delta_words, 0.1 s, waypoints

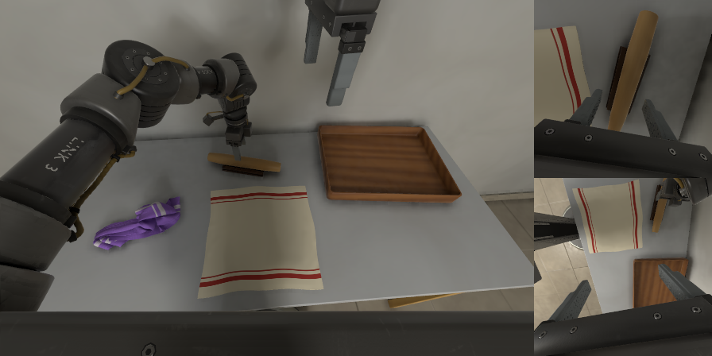R 84 178 326, 0 100 0, -17 0 99, 110. L -93 558 528, 0 100 0, 15 0 99, 66. Base. Head 0 54. Camera 667, 0 81 59, 100 0 0

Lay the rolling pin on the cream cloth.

R away 1 cw 6 L right 6 down 7 away 3 cw 2 B500500500 E500495
